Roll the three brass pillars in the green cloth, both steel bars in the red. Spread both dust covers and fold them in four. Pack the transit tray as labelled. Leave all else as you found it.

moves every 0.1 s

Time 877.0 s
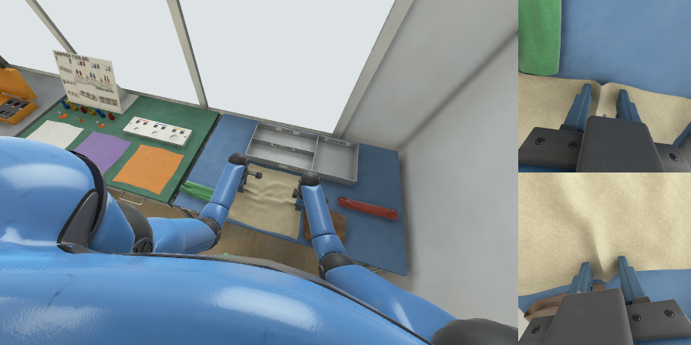C559 R550725338500600500532500595039e555648260 L480725361500600500532500595038e461650285

hold
R500504499
L500504500
hold
hold
R500505499 L500503500
hold
hold
hold
R500504499 L500504500
hold
hold
R500505499 L500503500
hold
hold
hold
R500504499 L500504500
hold
hold
R500505499 L500503500
hold
hold
hold
R500504499 L500504500
hold
hold
R500505499 L500503500
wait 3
R500504499499500500495 L500504500500500500495
hold
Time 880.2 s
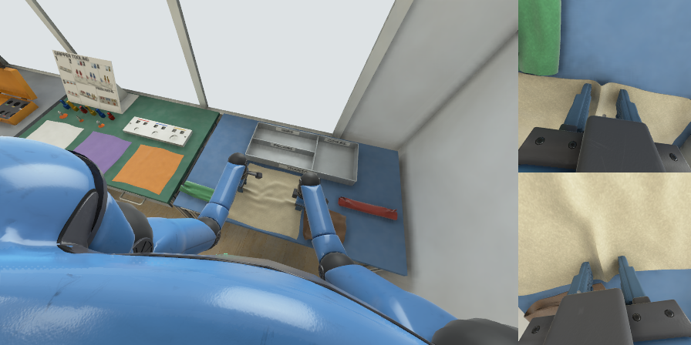C559 R550725338500600500532500595039e555648260 L480725361500600500532500595039e461650285

hold
R500505499 L500503500
R500505499500500500497
hold
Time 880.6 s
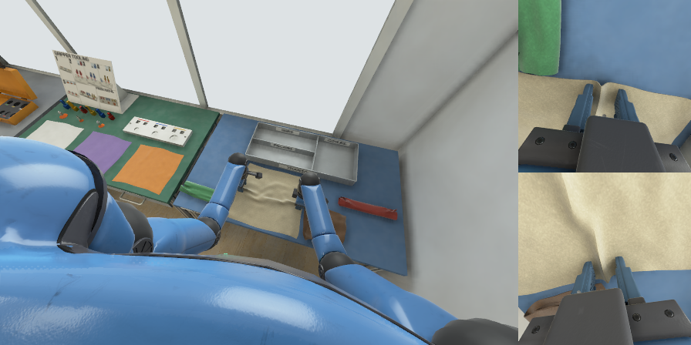C559 R550725338501600500532500595032e555648260 L481725361500600500532500595034e461650285

R500505499500500500497 L500504500500500500495
hold
hold
L500503500
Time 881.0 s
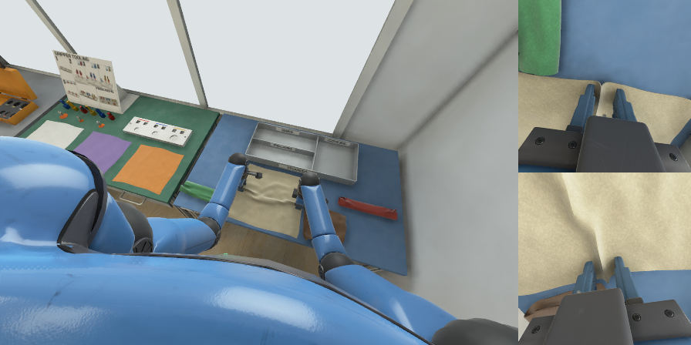C559 R550725338501600500532500595029e555648260 L481725361500600500532500595029e461650286

R501505499499500500495 L500503500499500500495
hold
R501505499500500500497 L500504500
hold
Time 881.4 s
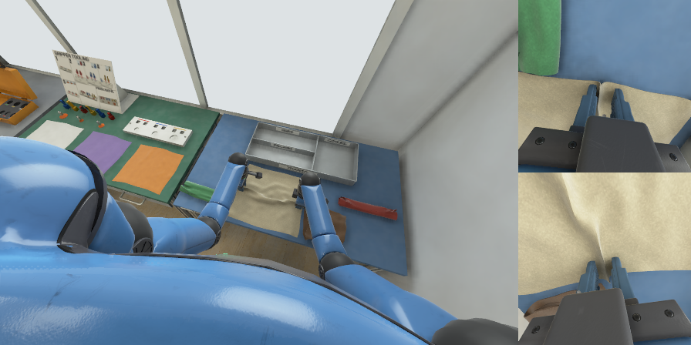C559 R551725338500600500532500595022e556648260 L481725361500600500532500595024e461650286

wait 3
L500503500
R500504499499500500503
hold
R501505499 L500504500
R501505499500500500497
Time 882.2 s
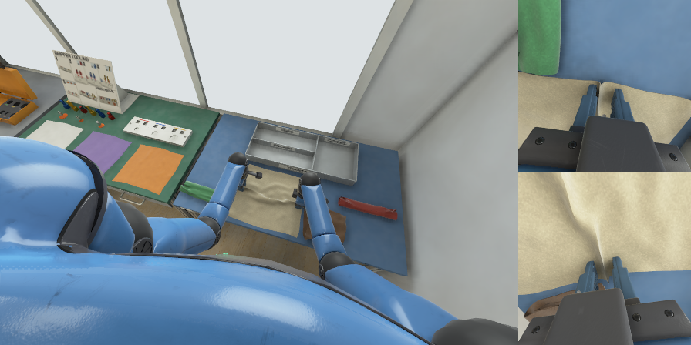C559 R550725338500600500532500595025e555648260 L481725361500600500532500595024e461650286

hold
L500503500
R500505499499500500509
L500504500
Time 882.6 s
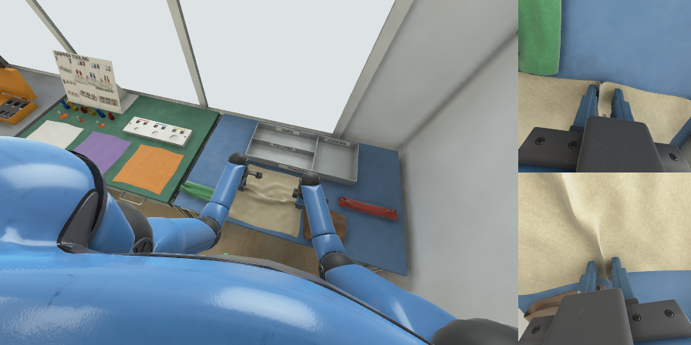C559 R550725338500600500532500595022e556648260 L481725361500600500532500595024e461650286

R500504499
hold
hold
R501505499 L500503500
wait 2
L500504500
hold
R500504499
hold
R500505499
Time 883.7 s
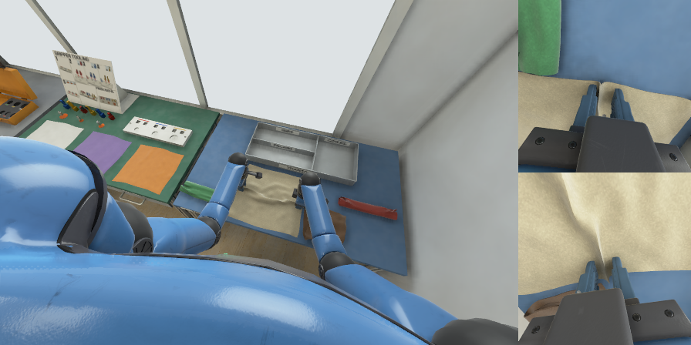C559 R550725338500600500532500595023e555648260 L480725361500600500532500595024e461650286

L500503500
hold
hold
L500504500
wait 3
R500504499 L500503500
hold
R500505499 L500504500
hold
hold
L500503500
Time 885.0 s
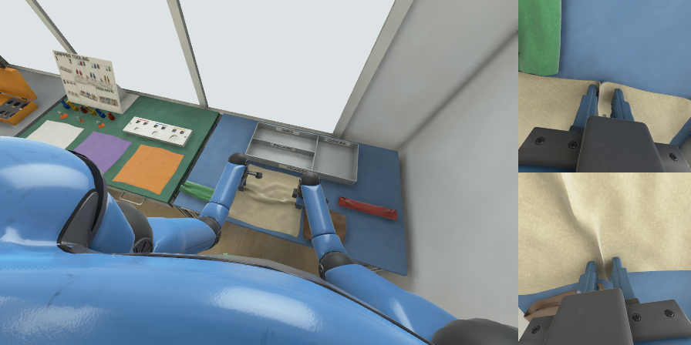C559 R550725338500600500532500595023e555648260 L481725361500600500532500595024e461650286

hold
L500504500
R500504499
hold
hold
R500505499
L500503500
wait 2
L500504500
R500504499500500500496 L500504500500500500495
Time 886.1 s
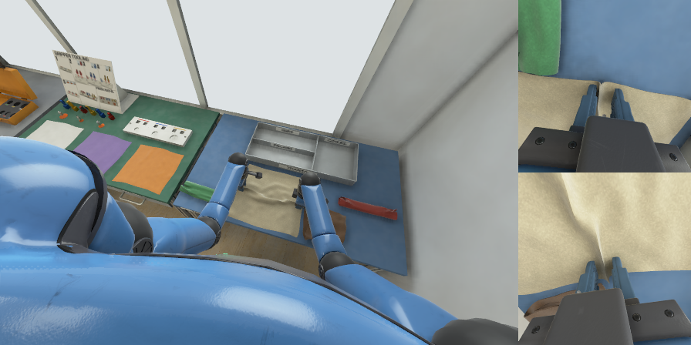C559 R550725338500600500532500595023e555648260 L481725361500600500532500595024e461650286

hold
R500505499499500500496
hold
L499503500
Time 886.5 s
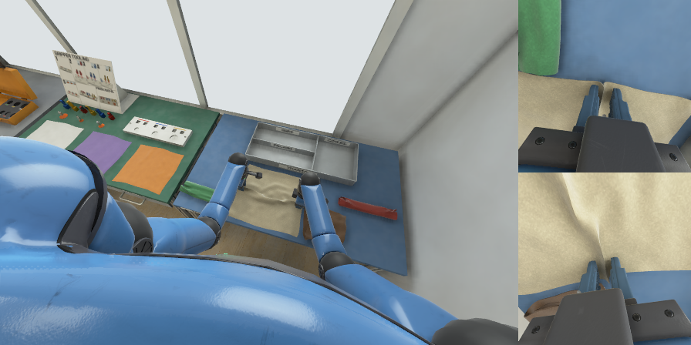C559 R550725338500600500532500595020e555648261 L481725361500600500532500595019e461650286

R501505499500500500497
L500504500
hold
R500504499499500500496
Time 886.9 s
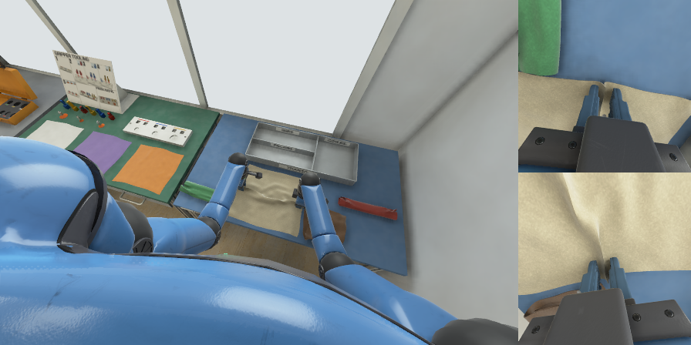C559 R551725338500600500532500595016e556648260 L481725361500600500532500595019e461650286

hold
R500505499
hold
L500503500
hold
R501505499500500500503 L500504500
hold
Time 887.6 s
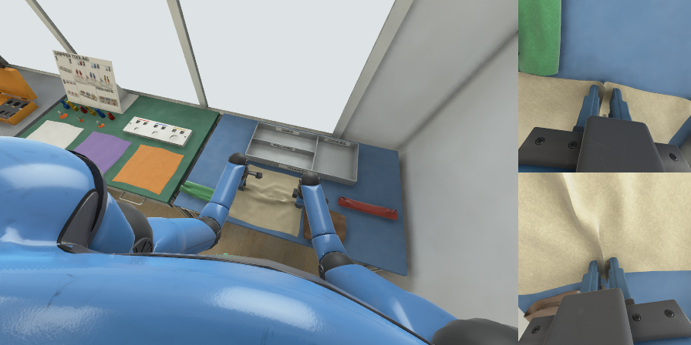C559 R550725338500600500532500595016e555648260 L481725361500600500532500595019e461650286

R500504499
hold
R500505499
hold
L500503500
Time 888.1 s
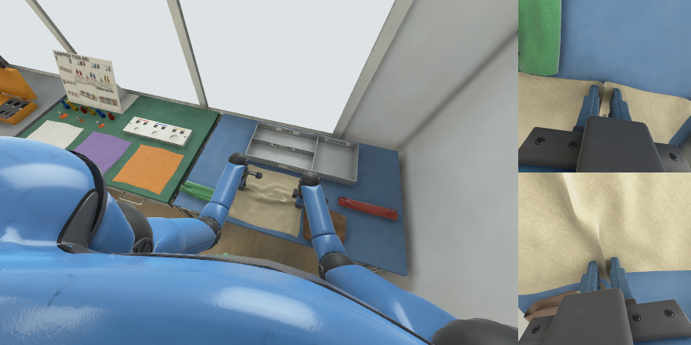C559 R550725338500600500532500595019e555648260 L481725361500600500532500595019e461650286

hold
L500504500
hold
hold
hold
hold
L500503500
hold
hold
L500504500
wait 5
L500503500
hold
L500504500
hold
hold
hold
hold
L500503500
hold
hold
L500504500
hold
hold
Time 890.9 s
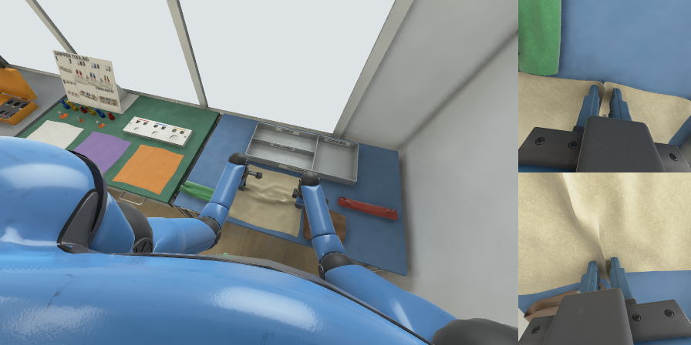C559 R550725338500600500532499595019e555648260 L480725361500600500532500595019e461650286

hold
R501505499499500500495 L500503500500500500495
hold
L500504500
R500504499
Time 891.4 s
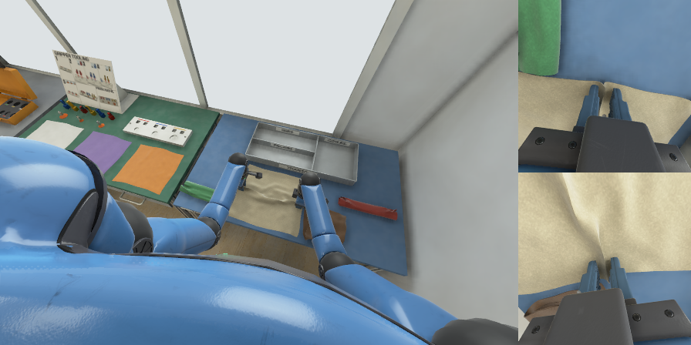C559 R551725338500600500532500595019e556648260 L481725361500600500532500595018e461650285

hold
R500505499
R500505499500500500493 L500503500499500500492
R500505499500500500493 L500503500499500500492
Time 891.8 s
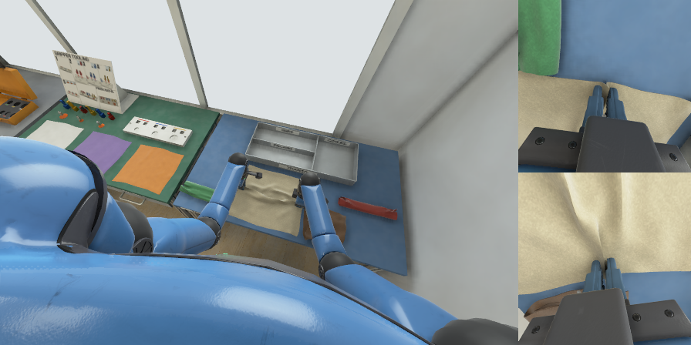C559 R550725338501600500532500595007e555648260 L480725361499600500532500595006e461650286

hold
L500504500
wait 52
R501504499
hold
R501502499 L499502500
R501501499 L499500501
R501498500499500500495 L499498501
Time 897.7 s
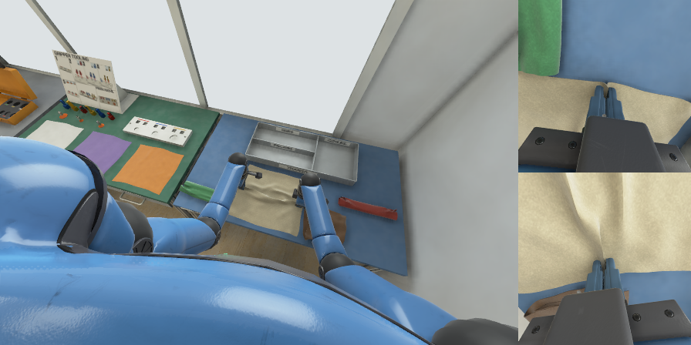C559 R551725337500600500532500595006e555648259 L480725361499600500532501595005e461650285

R501495500 L500495501500500500495
R501492500 L500492500
R501490499 L499490499
R501489499 L499489499
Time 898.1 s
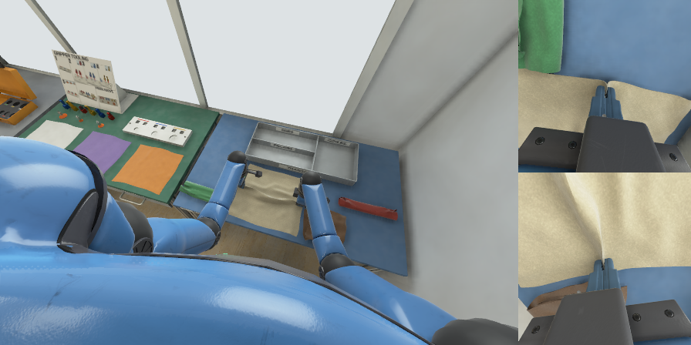C560 R551722337500600499532500595002e556648258 L480722361499600500532501595003e460650284

R501490500 L499490500
R500493500 L499493501
R500496500 L499496500
hold
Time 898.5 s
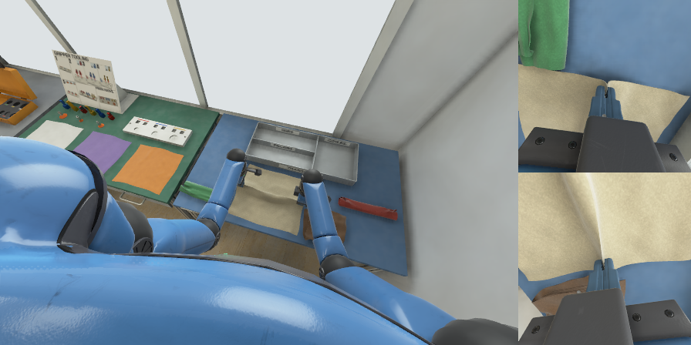C560 R551718337500600499532500595002e556649258 L480718361499600500532501595003e460650284

hold
L500500500
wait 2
R500498500 L500498500
R500495500501500500500 L500495500501500499500
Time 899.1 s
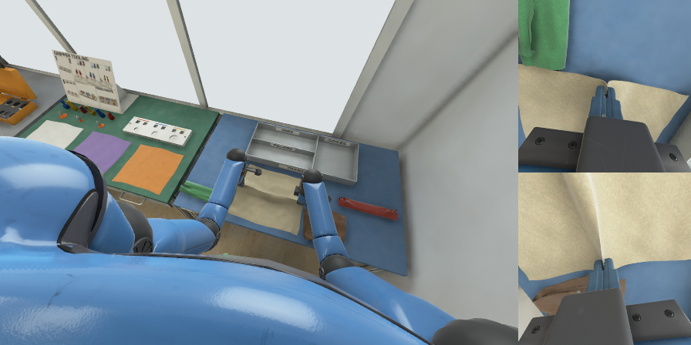C560 R551718337500600499532500595002e556649258 L480718361499600500532501595003e460650284

R500491500 L500491500
R500488499501500500500 L500488499502499500500
R501484500502499499500 L500484499502499500500
R501480500503499499500 L500480500502500499500
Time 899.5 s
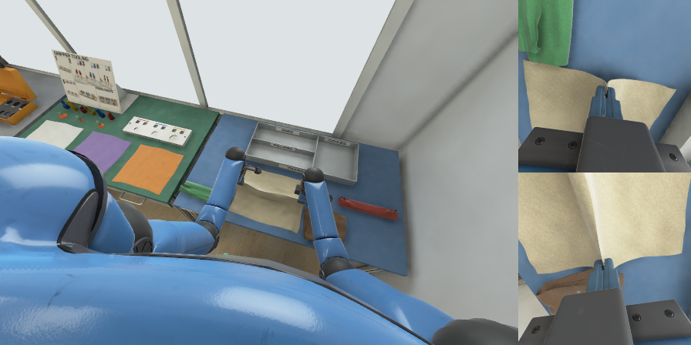C560 R551713337501600502532498595002e556649256 L480713361500600502532498595003e460651282

R500477501503500499500 L500477501502500499500
R500477501503500499500 L500477500503499499500
R501477502503499499500 L500477501504499499500
R501477503504499499500 L500477502504499499500
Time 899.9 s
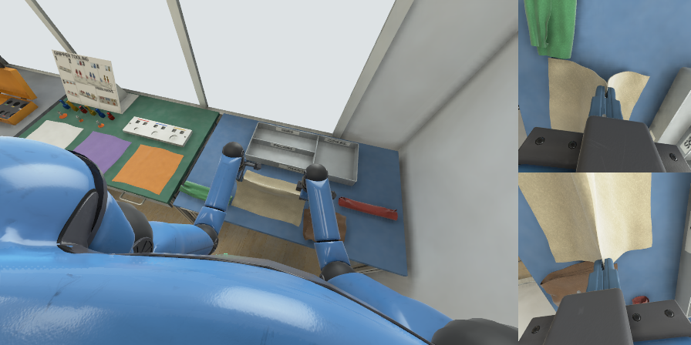C560 R552702337502600507531493595002e556650254 L480702361502600507531492595003e459651279

R501477505506499498500 L501477504506499498500
R502477506507499497500 L501477505507499498500
R503478507508499497500 L502478506508500497500
R503479509509500497500 L502479508509500497500
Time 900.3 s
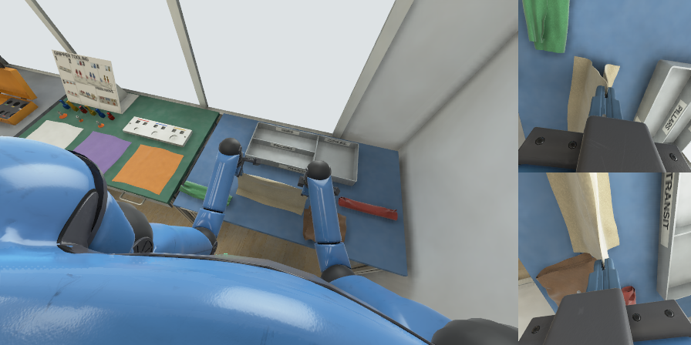C560 R552692340506598517529482594002e556650252 L480692363505598517529482594003e458652277

R503481511509500497500 L503481510509499497500
R504484513509499497500 L504484512509499497500
R504488516508499498500 L504488514508500498500
R505492517507500498500 L504491516507500498500
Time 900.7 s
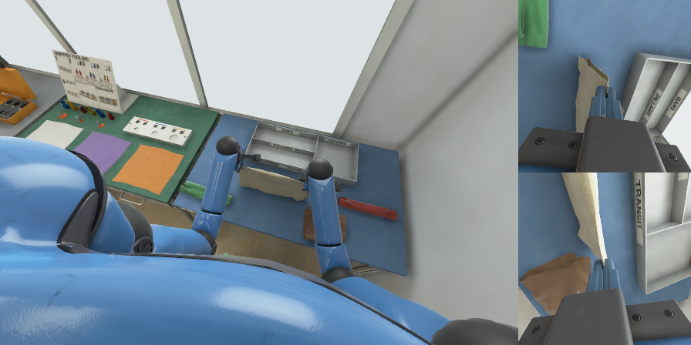C559 R554685346509595530527469591002e555651252 L482685368509595530528469591003e458652276

R506495518506500498500 L505494518506500498500
R506497519505500498500 L506497518505500499500
R506498520505500499500 L506498518505500499500
R506498519505500499500 L505498518505500498500
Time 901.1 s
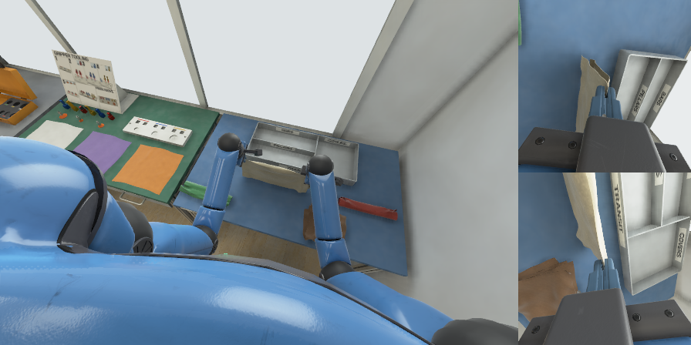C560 R557684354511592537527461588002e556650255 L484684376511592538527461588003e459651279

R506498518504500498500 L505498518504500498500
R505497517504500498500 L505498517504500499500
R504498514504500499500 L504498514504500499500
R504499511503500500500 L503499511503500499500
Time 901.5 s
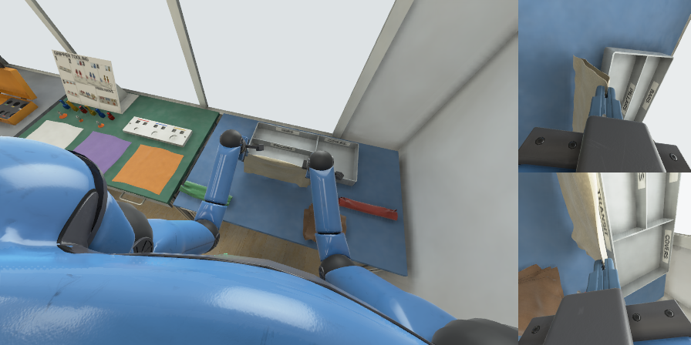C560 R559683362513590543526455586002e556648259 L486683384513589543526455586003e460650283

R503499508502500500500 L502499507502500499500
R501499505502500499500 L502499504502500500500
L501499502
hold
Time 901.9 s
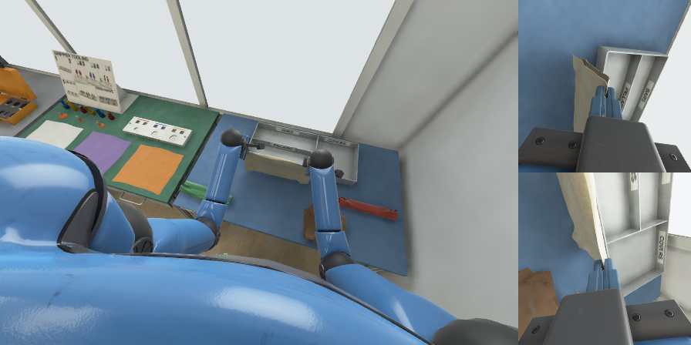C560 R559683364514588545525453585002e556648260 L487683386513588545526453584003e460650284

hold
hold
hold
hold
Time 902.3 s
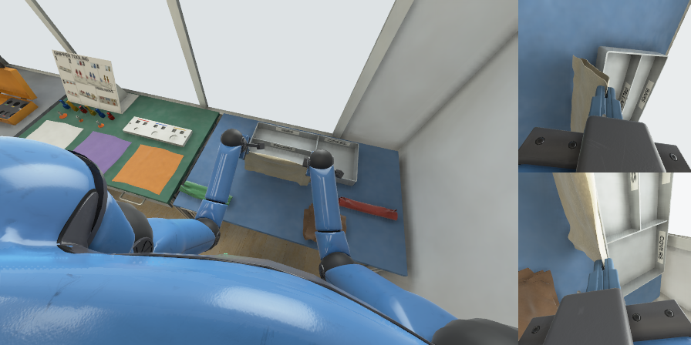C560 R559683364514588545525453585002e556648260 L487683386513588545526453584003e460650284

hold
hold
R500499500
hold
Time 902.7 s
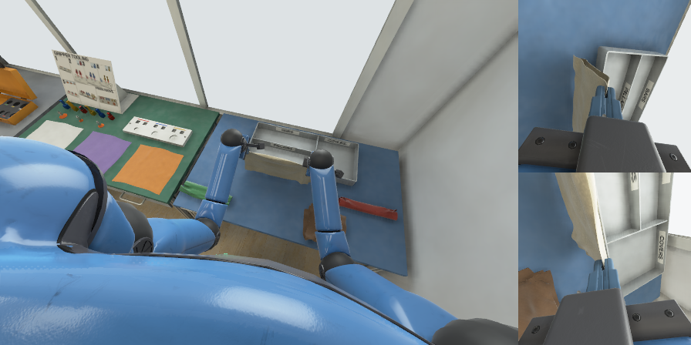C560 R560683364514588545525453585002e556648260 L487683386513588545526453584003e460650284

hold
hold
hold
hold
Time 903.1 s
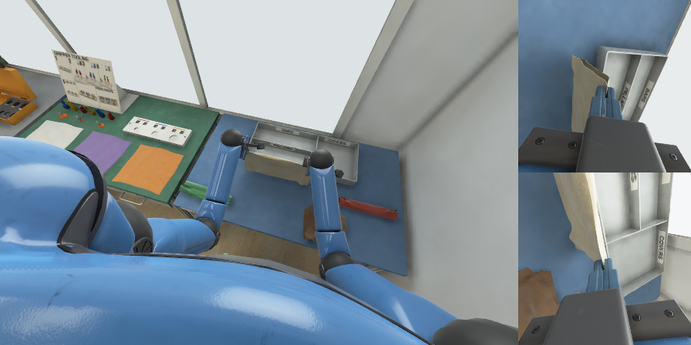C560 R560683364514588545525453585002e556648260 L487683386513588545526453584003e460650284

hold
hold
hold
hold
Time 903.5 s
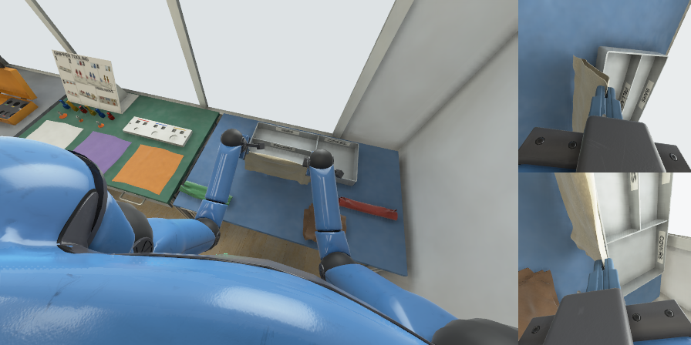C560 R560683364514588545525453585002e556648260 L487683386513588545526453584003e460650284

hold
hold
hold
hold
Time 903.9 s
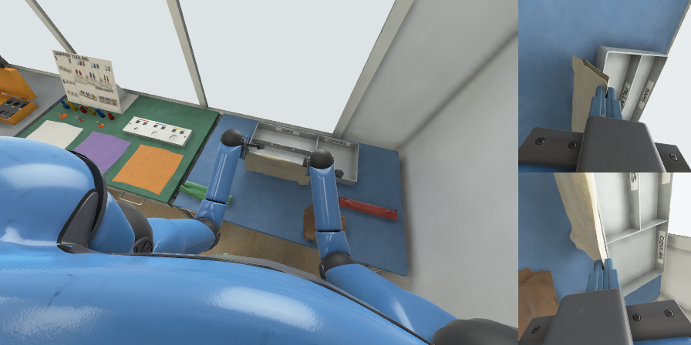C560 R560683364514588545525453585002e556648260 L487683386513588545526453584003e460650284

hold
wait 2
R500501499 L500501499
R500503499501500500500 L500503499501500499500
R500506498502500500500 L499506498502500499500
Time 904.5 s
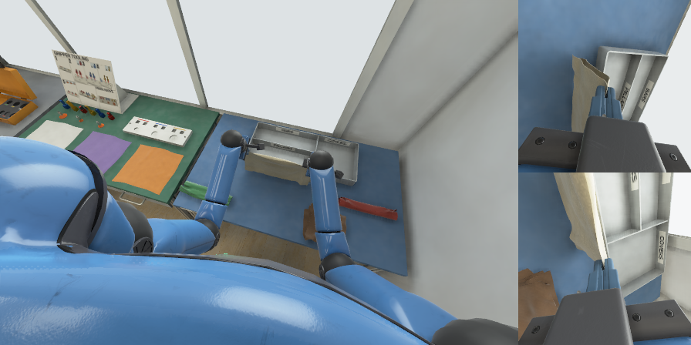C560 R559684364514588545525452584002e556648259 L487684386514588546526452584003e460650284

R499508497502500499500 L499508497502500499500
R499510496503500499500 L499511496503500499500
R499513495504500499500 L498513495504500499500
R498514493504500499500 L498513493504500499500
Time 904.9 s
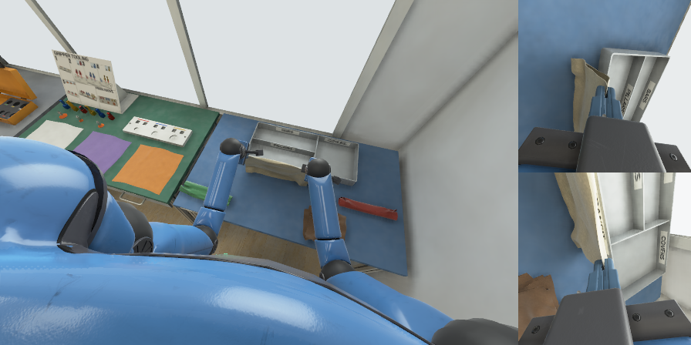C560 R559689362515586549525448582002e556650255 L486689384515585550525448582003e459651279

R497513491505500499500 L498513491504500499500
R497513490505500499500 L497513490505500499500
R496513488504500498500 L496512489505500499500
R496512487504500498500 L496512487505500498500
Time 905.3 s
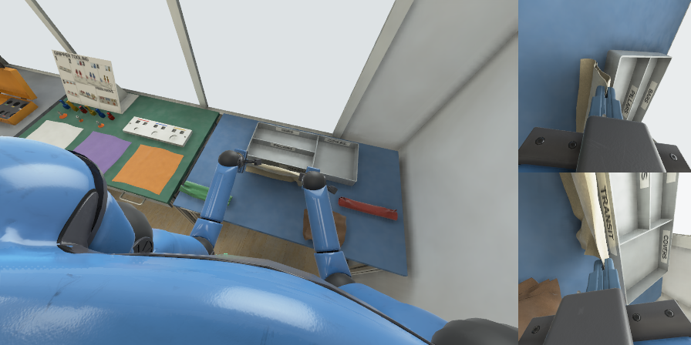C560 R557695357517582555523443578002e556652247 L485695380516582555524442578003e457653271

R497512487505500499500 L496513487504500498500
R496512487505500499500 L496513487504500499500
R496512487504500499500 L496512487504499499500
R496512487504500499500 L496512487505499499500
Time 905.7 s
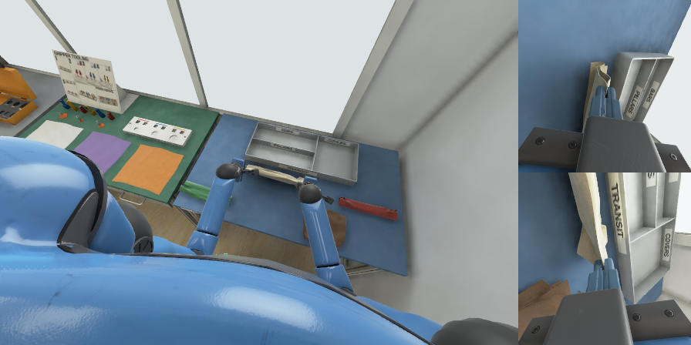C560 R556700352518578560523437574002e556653238 L483701374518578560522437574003e455653262

R496512487504500499500 L496512487505500499500
R496512487504500499500 L496511486504500499500
R496512486504500499500 L496511486503500499500
R496511486503500499500 L496511486503500499500
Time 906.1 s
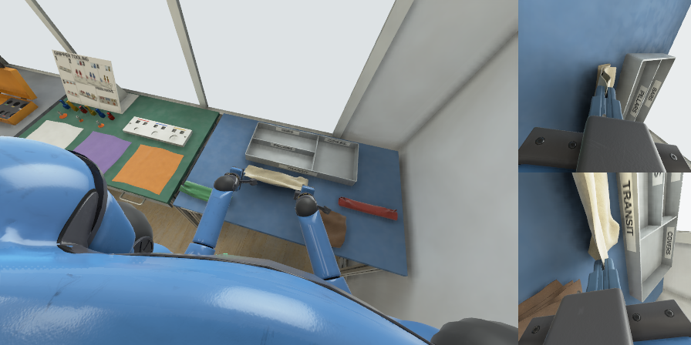C560 R554706346520574564522433571002e557653231 L482706368519574565521433571003e453653253

R496511486502499499500 L496511486503500499500
R496511485502500499500 L495511485502500499500
R495510485503500499500 L495511485502500499500
R495510485 L496510485502500499500
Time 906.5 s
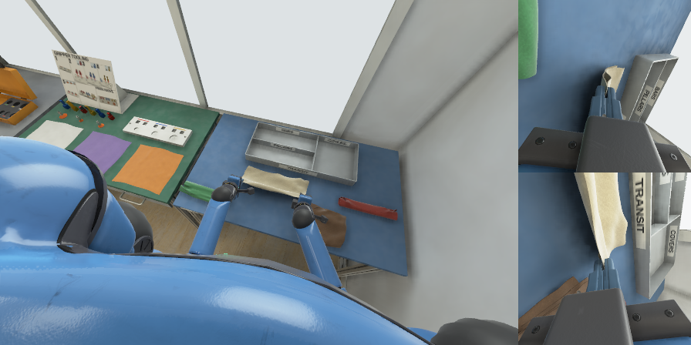C560 R552711339520571567520430568002e558653224 L480711361520571567520430568003e451652246

R496510485502500500500 L496510485502500500500
R496510485502500499500 L495509486503500500500
R496509486502500499500 L495509486503500499500
R496508487503500499500 L496508487502500499500
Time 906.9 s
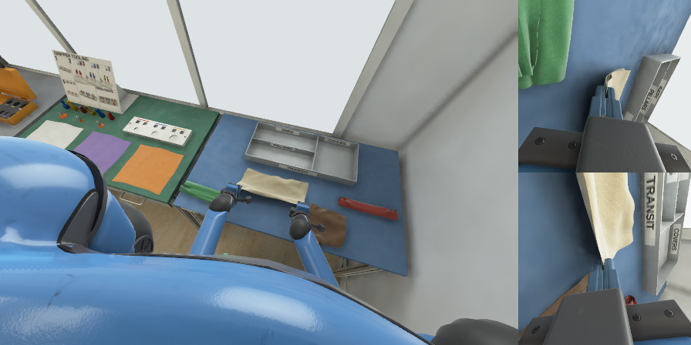C560 R550715333521569569520428566002e560653219 L478715355521569570520427566003e450651240

R496508488503500499500 L496507488502500499500
R496508488503500499500 L496508487503500499500
R497507488 L497507488503500499500
R497506488502500500500 L497506489503500500500
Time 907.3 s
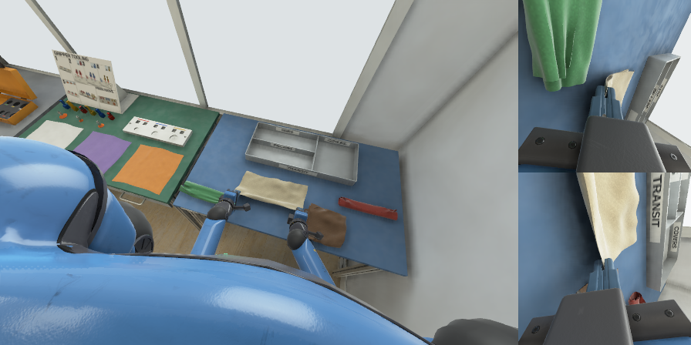C560 R549718328522566572519425563002e562652216 L476718350522566572519425563003e449650235

R497506489503500500500 L497506490502500500500
R497506491503500499500 L497506490502500499500
R497505492 L497506491502500499500
R498505493501500500500 L497505493502500500500
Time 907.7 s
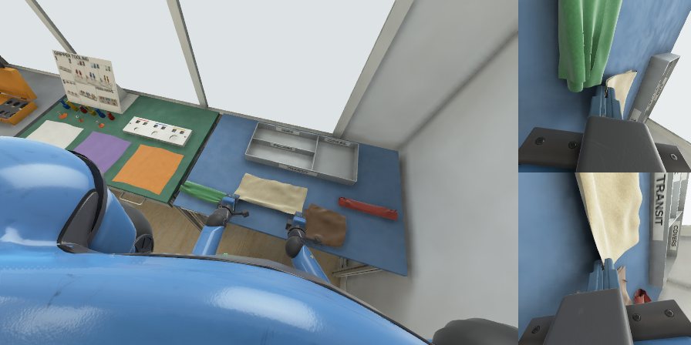C559 R547721324523564574518423561002e564652214 L475721346522563574518423561003e449649232

R499505494502500500500 L498504495502500500500
R499504495 L499504495
R498503496501500499500 L499503496501500499500
R499502497 L499502497
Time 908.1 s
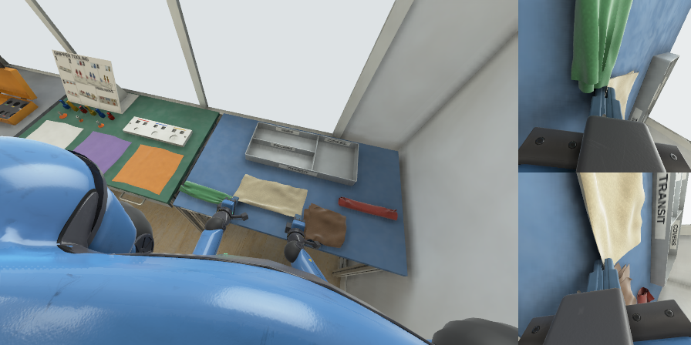C559 R547722322523562575518421559002e565652213 L474722344523562575518421559003e449648230

L499501498
hold
hold
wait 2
R500499500500500500510 L501499501500500500510
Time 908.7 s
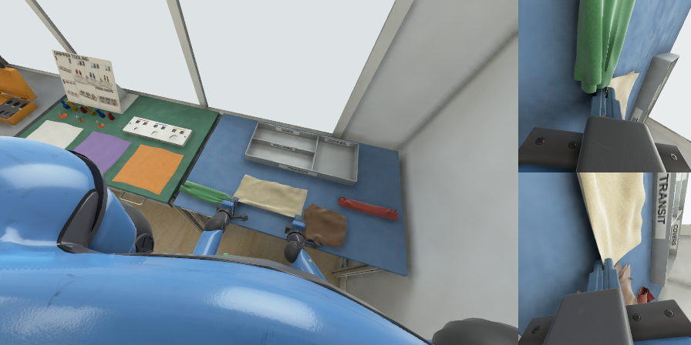C560 R547722322523562575518421559002e565652213 L474723343523562575518421559003e449648230

R500498501500500500507 L501498502500500500507
R500497502500500500514 L500497502500500500514
R501497502 L500497502
R501497502500500500513 L501497502500500500521
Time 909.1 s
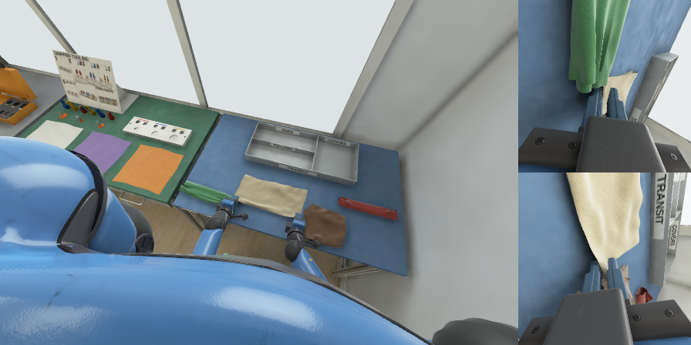C560 R547721322523562575518422559009e565652213 L474721344523562575518421559019e449648230

R501497502 L501497502
R500497502500500500519 L501498501500500500508
R500498501498500501500 L500497501498500501500
R500499499495500501510 L500499499495500501509
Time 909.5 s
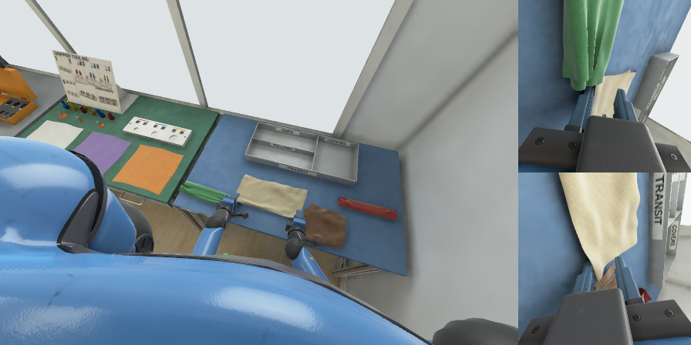C559 R547720323522563574518423561036e565652213 L475720345522563574519423561037e449648230

R499498496491500502500 L499498497492500502500
R498500491487500504510 L498500492487500504509
R498498491485500505500 L498498491484500505500
R498499491483500505507 L498498491483500505508
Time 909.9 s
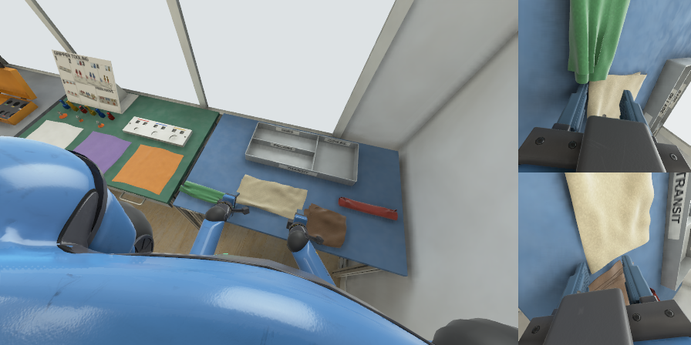C560 R547719320519578560522437575055e564652213 L474719342518578560523438575055e449649232

R497495496483500505500 L499494496484500505500
R498494499483500505506 L500493499483500505506
R499493502483500505500 L501493501483500505500
R499492502483500505506 L502493502483500505506
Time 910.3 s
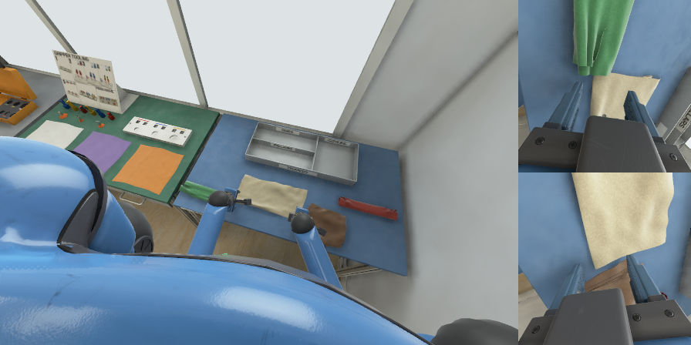C559 R546716320512592538526460588067e560653219 L474717341511592538526460588068e450651240

R499491502484500505500 L503492502483500505500
R499491503484500505504 L503491502484500505504
R500491506486500504500 L504490505486500504500
R500491510488500503500 L506490509488500503500
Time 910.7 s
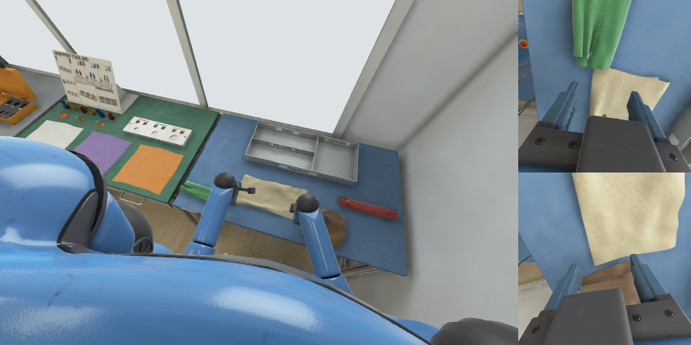C559 R546713322505598517528482594072e557653232 L475713343505598517528482594072e453653254

R501491514490500503500 L509490512490500503500
R501490516491500503508 L510491514491500503508
R501491517492500502500 L510491514492500502500
R501492515493500502500 L509491513493500502500
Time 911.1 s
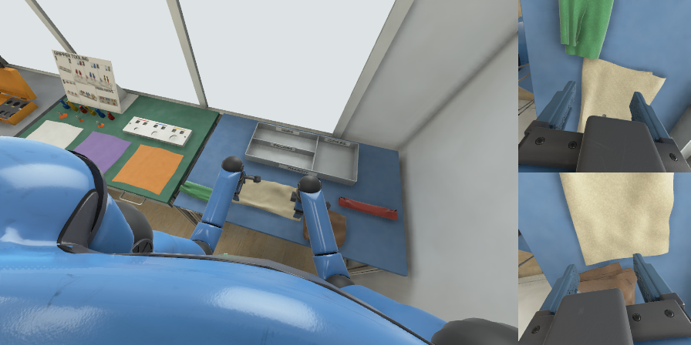C560 R546709329501600504528496596080e555652246 L480709349501600504528496596080e456653268

R501493511495500501500 L507493510495500501500
R501495507497501501500 L504496506497500501500
R500497503 L502498502
R500499500500500500500
